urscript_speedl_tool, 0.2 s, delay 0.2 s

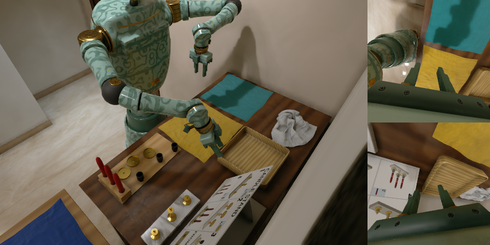R 128 743 566, 48 86 -16, 15 9 98, 46. L 71 684 1023, 0 100 0, 74 0 -67, 43. Base. Camera 897, -2 72 69, 100 2 0

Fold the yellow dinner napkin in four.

speedl(in_tool([0.085, 0.124, -0.026, -0.54, 0.55, -1.35]), a=5) # right
rq_move(149) # right
speedl(in_tool([0.000, 0.000, 0.000, 0.00, 0.00, 0.00]), a=5) # left
rq_move(155) # left
set_base([0.000, 0.000, 0.00])
